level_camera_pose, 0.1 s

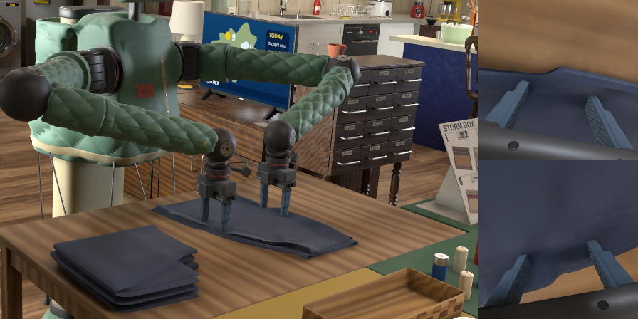R -19 676 1810, 0 100 0, 66 0 -76, 72. L 144 676 1953, 1 100 0, 66 0 -75, 72. Base. Camera 694, 2 27 96, 100 -7 0
R495669703500600500566500424072 L536669738501600500566500425072 B500500500

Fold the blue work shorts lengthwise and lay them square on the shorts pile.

R495670703 L536670738
